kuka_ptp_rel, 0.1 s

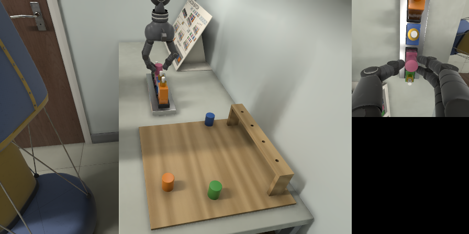R joints 125 -5 -106 97 -66 32 -2, 613 266 116, 0 -1 -100, -96 -28 0, 28, tips 0 -26 175, 15 25 178, -15 25 178. Torso joints 534. Base. Camera 739 -587 531, -4 78 -62, 99 9 5

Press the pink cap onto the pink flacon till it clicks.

GRIP(43.9)
SET_middle({middle_x 0.0, middle_y -1.2, middle_z 0.0})
